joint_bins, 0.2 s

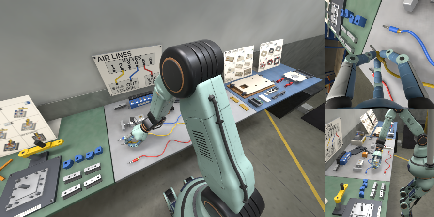R joints -9 27 127 87 40 25, 383 236 906, 10 69 -72, -7 -72 -69, 12, tips 0 -18 147, 13 1 146, -11 -1 146. Torso joints 273. Base. Head -25 48. Camera 45 176 1521, 60 -28 -74, -42 -91 0

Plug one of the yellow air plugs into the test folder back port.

118 113 127 106 106 148 0 128 128 128 128 128 128 128 128 128 128 128 128 128 128 128
